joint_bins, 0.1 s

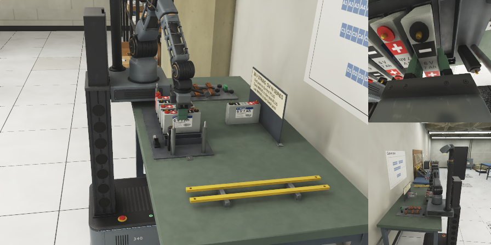R joints 76 33 107 0 41 -76, 165 -432 106, 0 0 -100, -1 -100 0, 34. Torso joints 579. Base. Camera -141 -1825 739, 20 88 -42, 98 -20 4

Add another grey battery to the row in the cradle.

128 130 128 128 126 128 0 128 128 128 128
